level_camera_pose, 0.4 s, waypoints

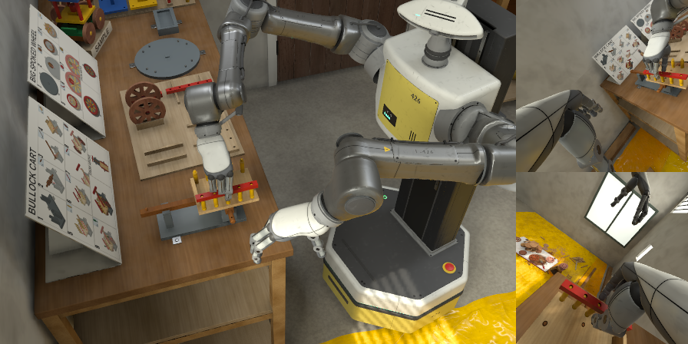R -116 1025 866, 2 100 -6, 23 -6 -97, 15, tips 15 29 134, 16 73 136, 7 47 74, -11 45 65. L 33 881 590, 0 100 0, 100 0 -5, 104, tips 9 10 133, 25 -112 135, 7 -113 135, -11 -113 131. Base. Camera 1174, -3 74 67, 100 3 0
R471756467502600494523494403015t500500500i500500500m500500500r500500500 L508720398500600500600500495104t500500500i500500500m500500500r500500500 B500500500

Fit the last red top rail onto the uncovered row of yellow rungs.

R471754466502600494523494403013t500501500i500499500m499498504r500499506
